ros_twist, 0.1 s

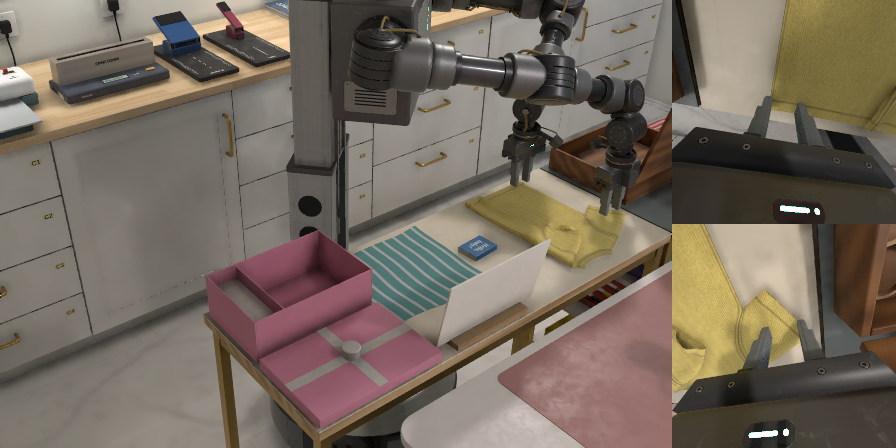R 612 -5 24, 0 0 -100, 66 75 0, 36. L 393 93 24, 0 0 -100, -66 -75 0, 32. Base. Camera 332 -1800 1053, -19 82 -54, 98 22 -1

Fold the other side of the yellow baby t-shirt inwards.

right_twist: {linear: {x: -0.001, y: 0.003, z: -0.018}, angular: {x: 0.00, y: 0.00, z: 0.00}}
right_gripper: {position: 0.036}
left_twist: {linear: {x: -0.002, y: -0.002, z: -0.019}, angular: {x: 0.00, y: 0.00, z: 0.00}}
left_gripper: {position: 0.032}
cmd_vel: {linear: {x: 0.000, y: 0.000}, angular: {z: 0.00}}
